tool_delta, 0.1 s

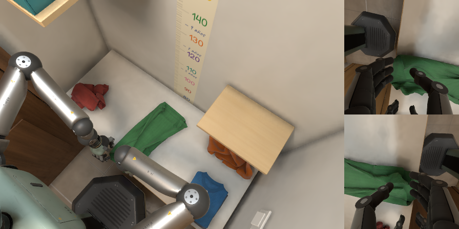R -177 1086 157, -2 99 11, -52 8 -85, 35, tips 0 -27 145, 23 26 147, 0 25 147, -23 25 147. L -311 1094 220, 9 99 -5, 53 0 85, 35, tips 0 27 145, 23 -26 147, 0 -26 147, -23 -26 147. Base. Camera 1176, 1 94 35, 100 -1 0

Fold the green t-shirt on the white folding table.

R486522512498500515499t500501500i500500500m500500500r500499500 L500497508499500515500t500500500i500500500m500500500r500501500 B500500500
